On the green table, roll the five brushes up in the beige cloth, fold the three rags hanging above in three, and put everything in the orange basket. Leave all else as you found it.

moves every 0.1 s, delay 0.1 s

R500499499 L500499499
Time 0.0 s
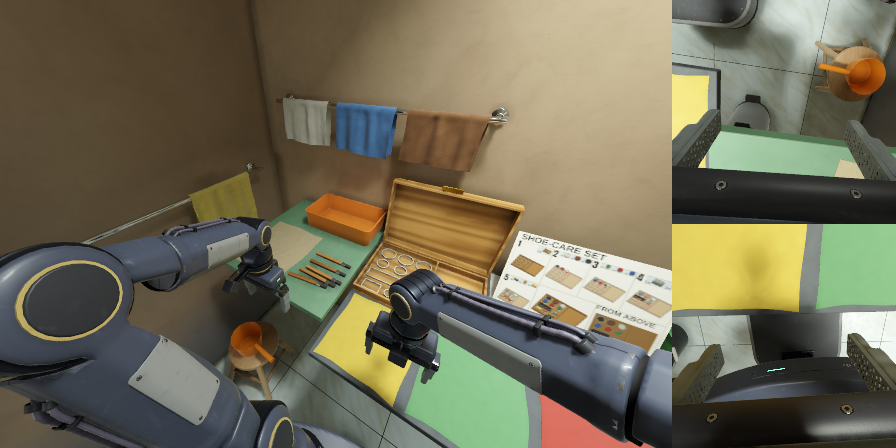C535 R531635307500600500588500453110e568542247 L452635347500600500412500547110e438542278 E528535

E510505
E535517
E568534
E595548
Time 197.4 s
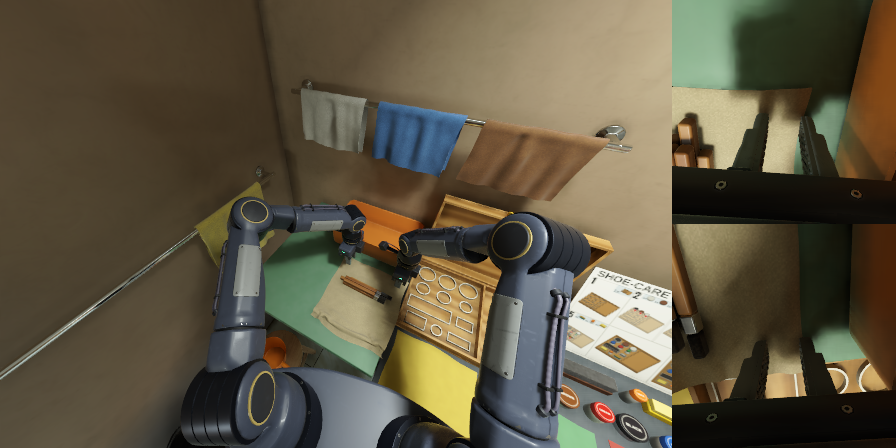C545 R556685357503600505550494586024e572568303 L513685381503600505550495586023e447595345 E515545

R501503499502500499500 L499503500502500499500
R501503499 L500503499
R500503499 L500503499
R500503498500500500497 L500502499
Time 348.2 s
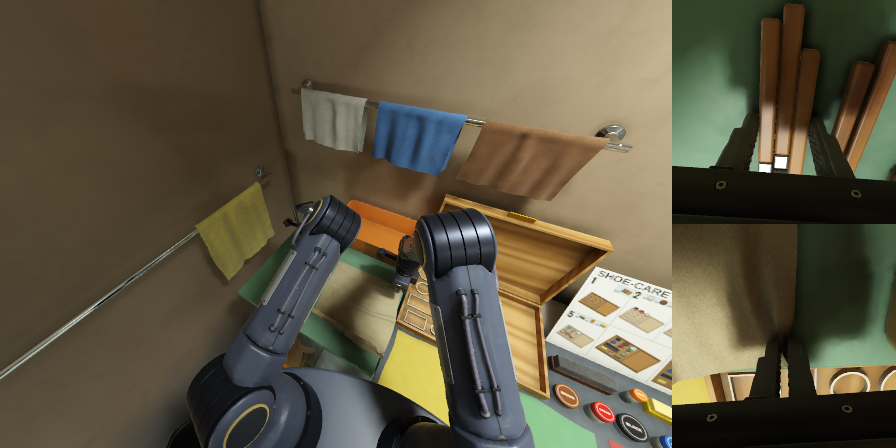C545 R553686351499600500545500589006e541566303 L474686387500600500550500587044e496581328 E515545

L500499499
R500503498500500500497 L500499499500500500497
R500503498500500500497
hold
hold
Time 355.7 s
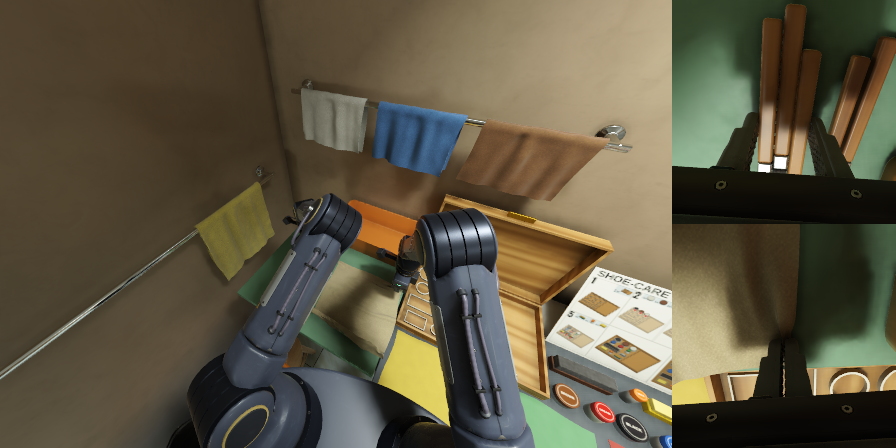C545 R553686351499600501545500589002e541566303 L474682386500600500550500587043e497578326 E515545

L516492486500498500500
L521492482
L528493477500498500500e514489479
L533493473
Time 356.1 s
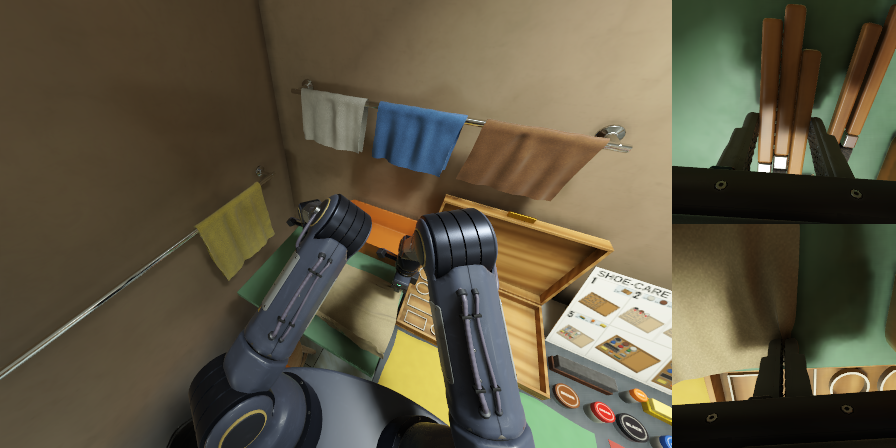C545 R553686351499600501545500589002e541566303 L480679381500600500548500588043e501575320 E515545

L538494470500498500500
L539495470
L524498481
L509499493
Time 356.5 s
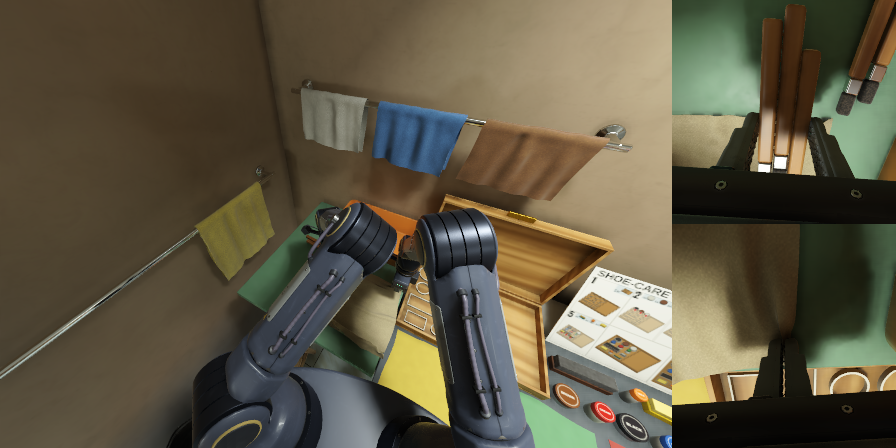C545 R553686351499600501545500589002e541566303 L495676369500600501545500589043e509570308 E515545

hold
hold
L499499499
hold
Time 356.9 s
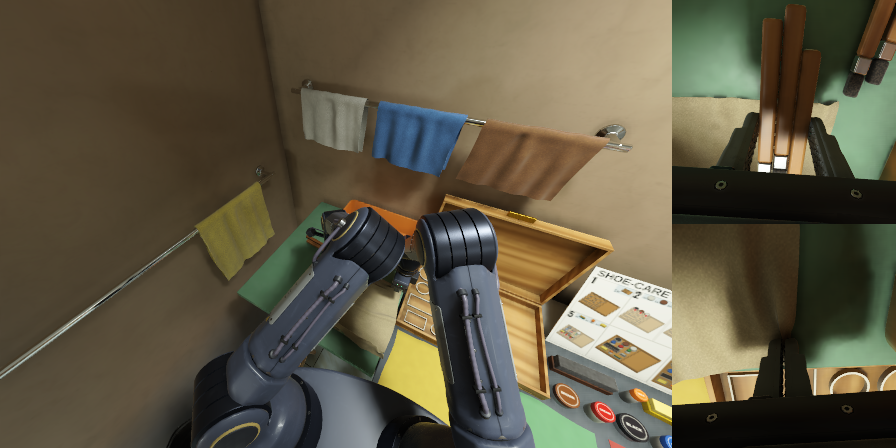C545 R553686351499600501545500589002e541566303 L498676368500600500545500589043e510570306 E515545

hold
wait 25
Le492495505
Le486491507
L504500494500499500500e490491503
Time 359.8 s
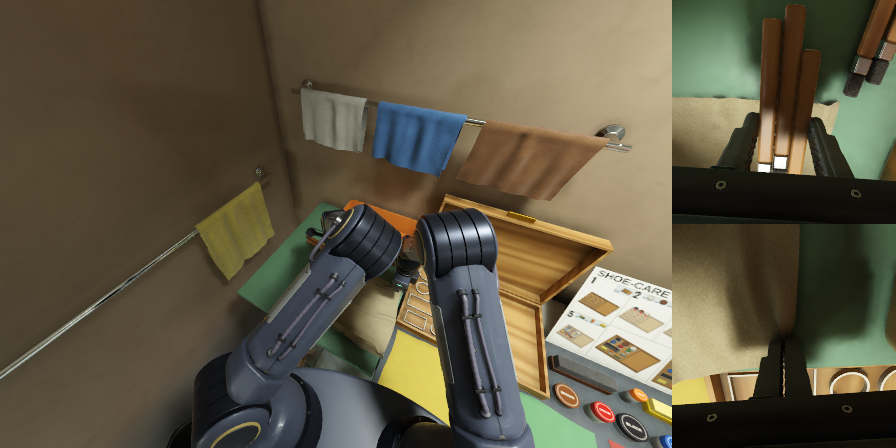C545 R553686351499600501545500589002e541566303 L497677368500600500546500589043e509569307 E515545

L516503482e503495491
L526505472500499500500
L530505468500498500500e511496478
L530505467e505493482
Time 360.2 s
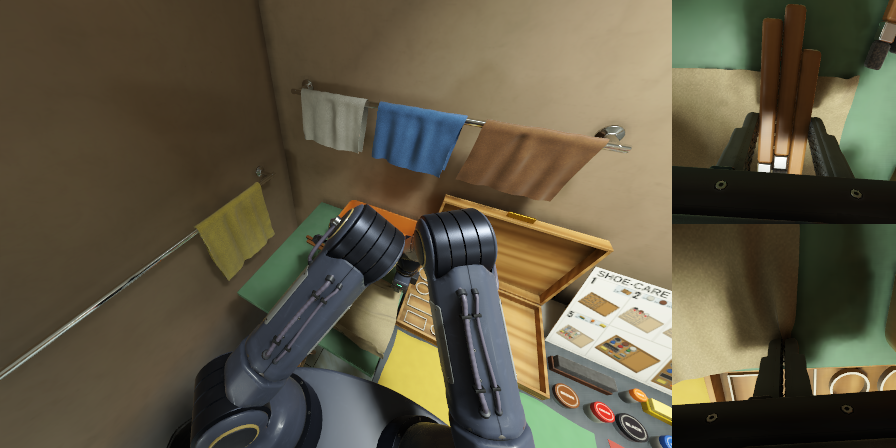C545 R553686351499600501545500589002e541566303 L505678360500600500544500590043e509566304 E515545

L529505468500499500500e501491485
L525506472500499500500e500493489
L518506479e500497495
L510506486e500499499
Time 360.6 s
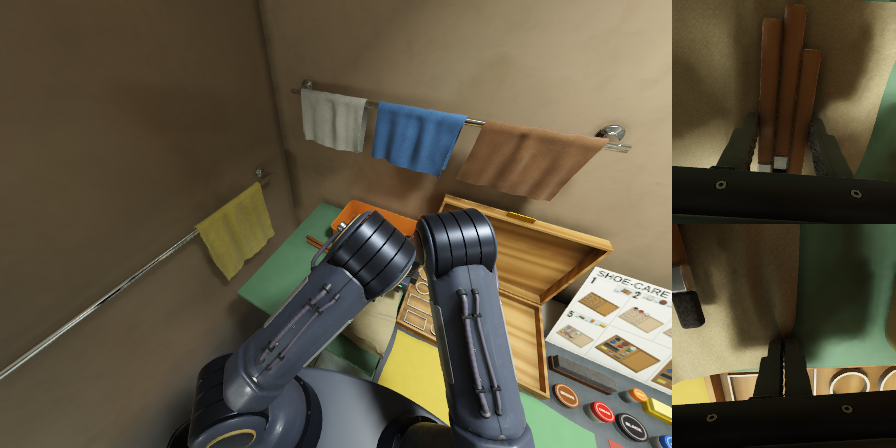C545 R553686351499600501545500589002e541566303 L516681348500600500542500591043e510563297 E515545

L508506490e500501501
L507506492e500501502
L503505495e498501505
L500504498e497501506
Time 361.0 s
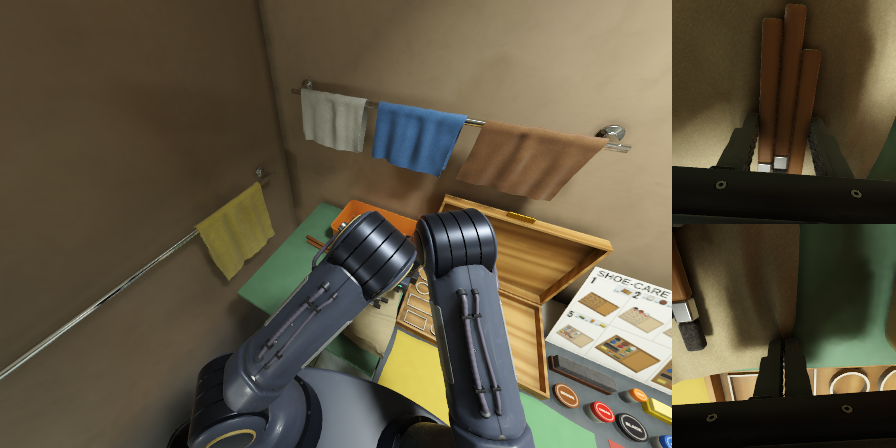C545 R553686351499600501545500589002e541566303 L520684344500600500542500591043e510563296 E515545

L499503499
L500503499500500500508
hold
L500500500
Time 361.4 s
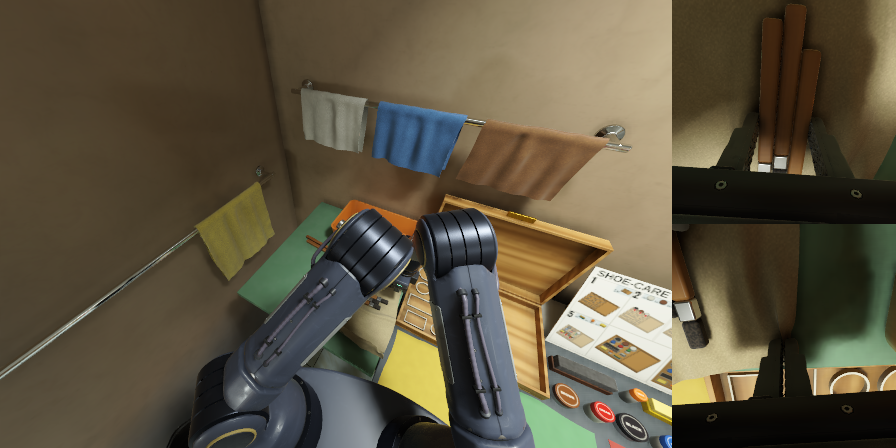C545 R553686351499600501545500589002e541566303 L520685343500600500542500591043e510563298 E515545

hold
hold
hold
L499497499
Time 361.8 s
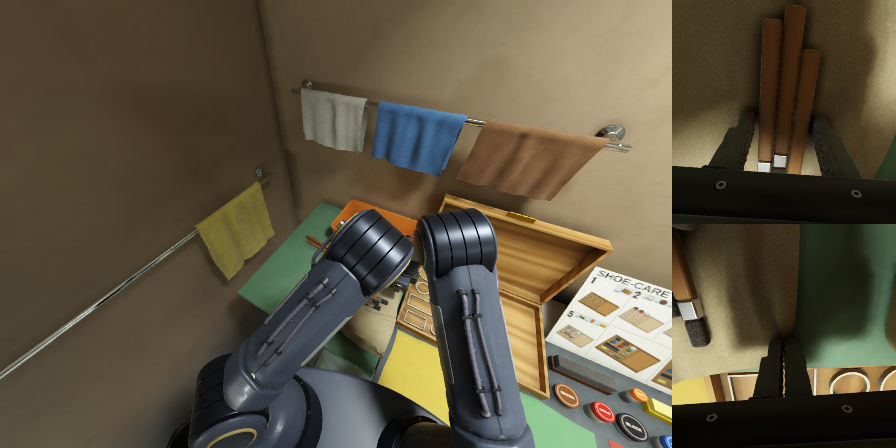C545 R553686351499600501545500589002e541566303 L520685344500600500542500591051e510564298 E515545

L500491499e501497494
L500486499e501495489
L500483499e501494488
L495485505e500496493
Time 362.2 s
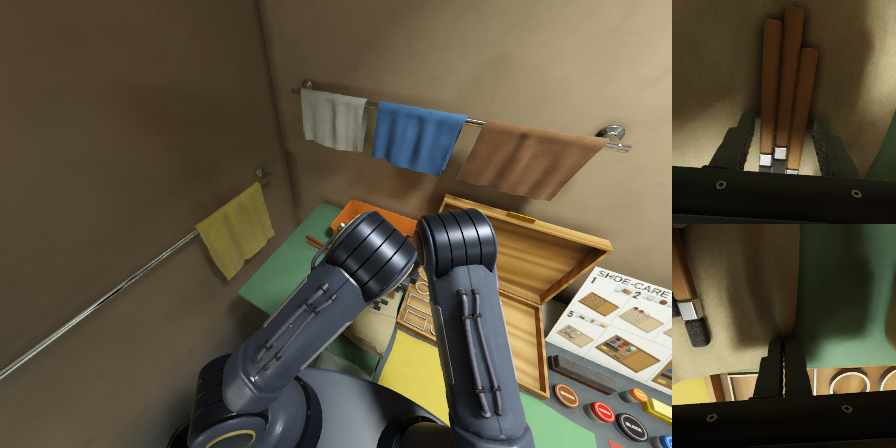C545 R553686351499600501545500589002e541566303 L520681344500600500542500591051e510562296 E515545

L485488520500501500500e498501506
L476492533500502500500e494505519
L471494539500503500500e492507525
L471494539500503500500e494510524
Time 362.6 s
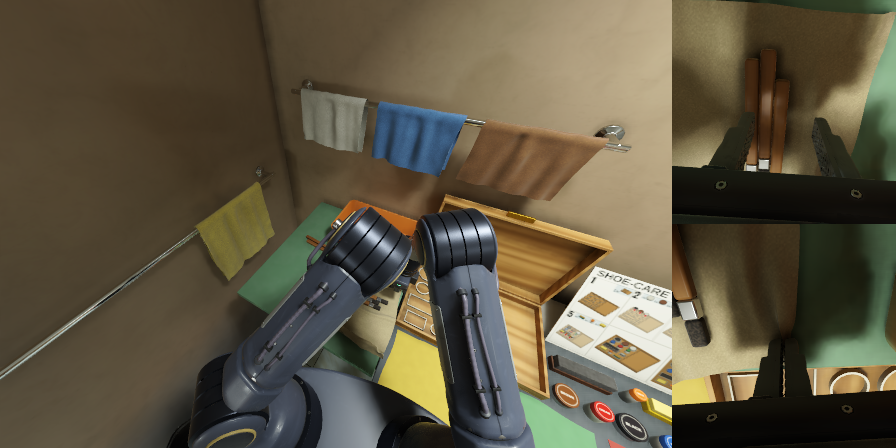C545 R553686351499600501545500589002e541566303 L513677354500600500544500590051e509562297 E515545

L472493538500503500500e491510525
L472493537501503500500e486508527
L471493538501503500500e484508528
L473496537500503500500e488513527
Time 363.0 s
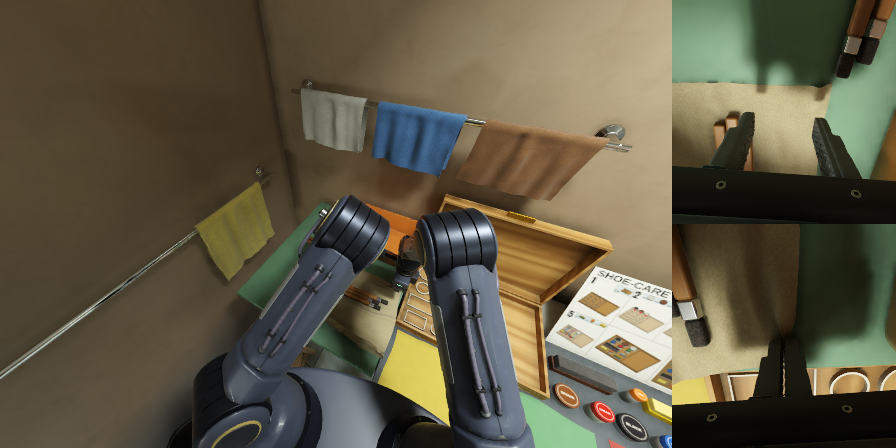C545 R553686351499600501545500589002e541566303 L500674370500600500548500588051e504565308 E515545

L476502535500503500500e490517527
L479506532500503500497
L480508531501503500500
L480509531501503500500
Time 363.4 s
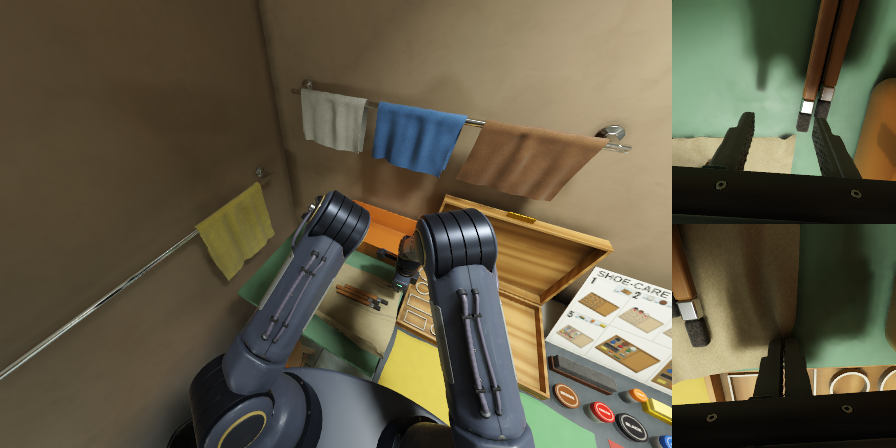C545 R553686351499600501545500589002e541566303 L491676385500600499552501585051e499572319 E515545

L480509531501503500500
L483507526500503500500
L491503514e495514511
L498500503e501506503
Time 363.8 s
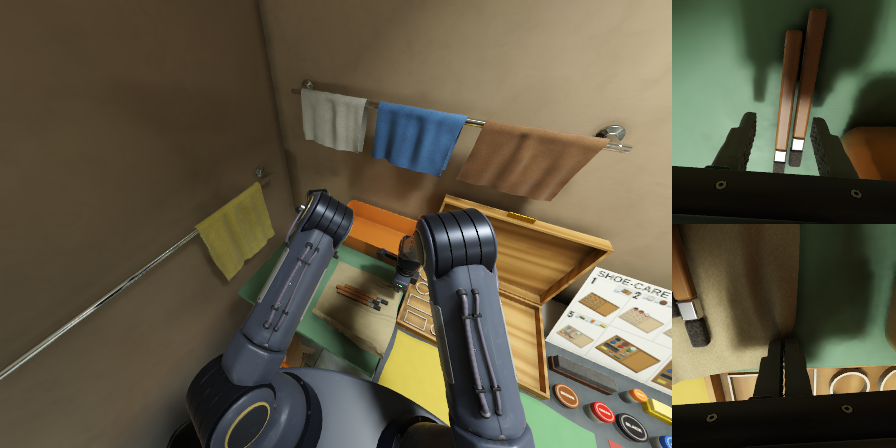C545 R553686350499600500545500589002e541566303 L483679397500600500556501583048e493580329 E515545

hold
hold
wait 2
L499502501
L498506503500500500497
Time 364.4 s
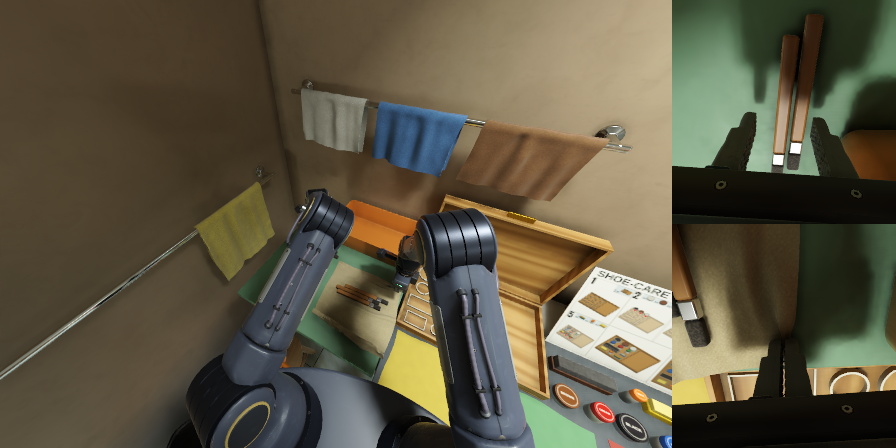C545 R553686351499600501545500589002e541566303 L483679397500600500556500583048e493581330 E515545

L497508504
L497508503
L498507501
L499507500
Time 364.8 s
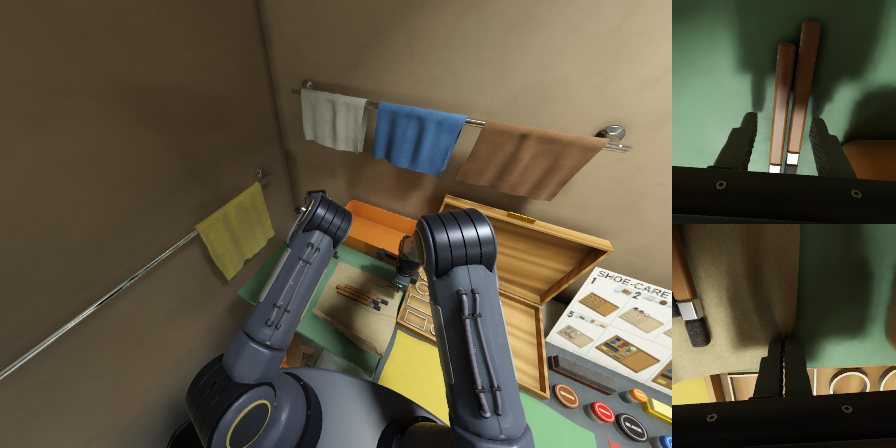C545 R553686351499600501545500589002e541566303 L482682398500600500556500583045e493584332 E515545

L500507500
L500507499
hold
hold
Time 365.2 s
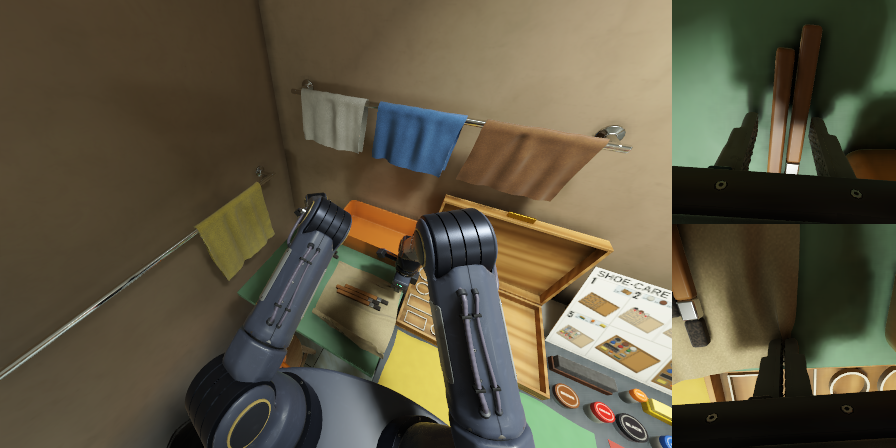C545 R553686351499600501545500589002e541566303 L482685399500600500556500583045e493586333 E515545

L500501499500500500497
L500501498
L499501498
hold
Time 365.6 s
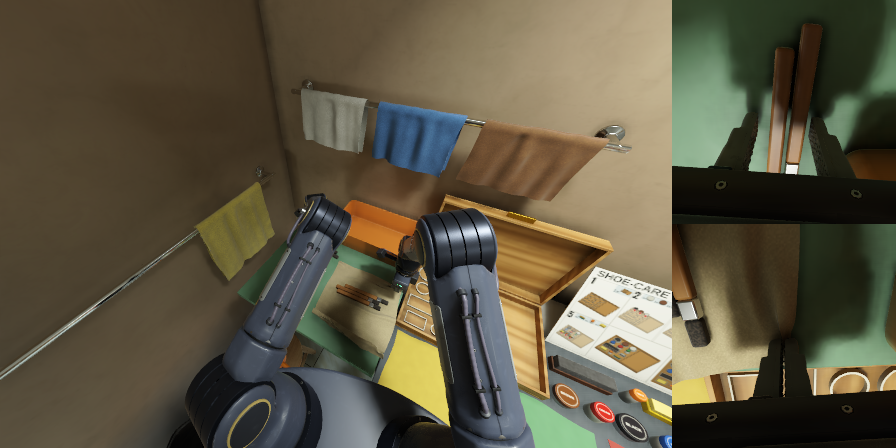C545 R553686351499600501545500589002e541566303 L482686399501600501556499583045e492586333 E515545

L499501498500500501497
hold
hold
hold
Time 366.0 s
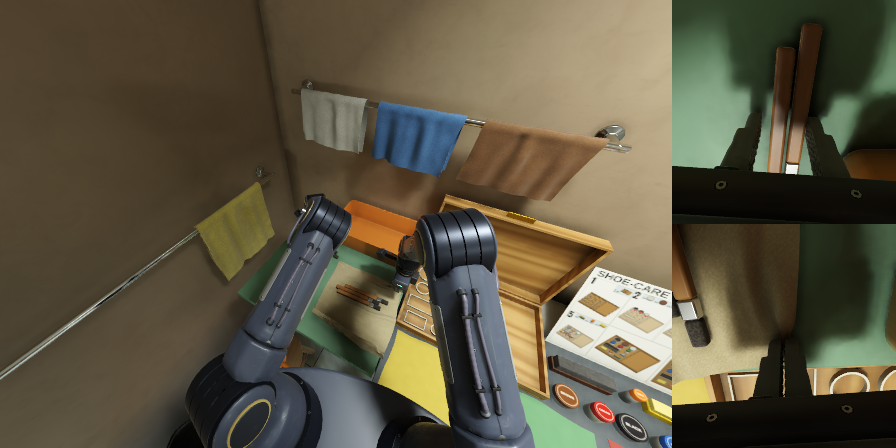C545 R553686351499600501545500589002e541566303 L482686399500600501556499583039e493585332 E515545

L499501498499500501497
hold
L499501498500500500497
hold
